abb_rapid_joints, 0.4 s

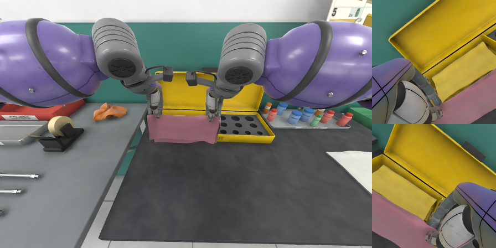R joints 133 39 -85 116 -115 89 -101, 533 -81 181, 2 0 -100, 100 -5 2, 1, tips 16 41 122, 21 58 125, 4 58 124, -12 53 122. L joints 131 41 -82 114 -114 86 -111, 543 93 187, 1 0 -100, -100 5 -1, 1, tips 17 -41 122, 21 -57 125, 4 -57 125, -13 -53 122. Torso joints 341. Base. Head 0 38. Camera 197 0 414, 79 0 -62, 0 -100 0
T_ROB_R: MoveAbsJ [133.1,38.7,-85.4,115.8,-115.0,89.4,-101.0], vmax, fine, tool0;
T_ROB_R: g_MoveTo 1.3;
T_ROB_R: Set_thumb [16.0,41.3,122.4];
T_ROB_R: Set_index [21.1,57.7,125.1];
T_ROB_R: Set_middle [3.8,57.5,124.4];
T_ROB_R: Set_ring [-12.3,53.3,121.5];
T_ROB_L: MoveAbsJ [131.3,41.4,-82.4,113.8,-113.7,86.4,-110.6], vmax, fine, tool0;
T_ROB_L: g_MoveTo 0.7;
T_ROB_L: Set_thumb [16.6,-41.5,122.5];
T_ROB_L: Set_index [20.6,-57.4,124.8];
T_ROB_L: Set_middle [4.2,-56.9,124.9];
T_ROB_L: Set_ring [-12.6,-52.6,121.9];
Set_torso [341.4];
Set_base [0.0,0.0,0.0];
Set_head [-0.1,38.0];

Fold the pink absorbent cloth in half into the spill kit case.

T_ROB_R: MoveAbsJ [131.9,35.7,-85.9,105.8,-116.4,85.6,-107.1], vmax, fine, tool0;
T_ROB_R: g_MoveTo 0.0;
T_ROB_R: Set_thumb [17.5,54.5,117.3];
T_ROB_R: Set_index [20.6,47.2,121.0];
T_ROB_R: Set_middle [4.2,54.1,123.4];
T_ROB_R: Set_ring [-12.3,53.7,121.2];
T_ROB_L: MoveAbsJ [130.7,37.9,-82.5,103.2,-114.3,83.2,-117.1], vmax, fine, tool0;
T_ROB_L: g_MoveTo 0.0;
T_ROB_L: Set_thumb [17.3,-54.9,117.1];
T_ROB_L: Set_index [20.2,-48.0,121.4];
T_ROB_L: Set_middle [4.8,-52.8,122.7];
T_ROB_L: Set_ring [-12.6,-53.4,121.9];
Set_base [0.0,-0.1,0.0];
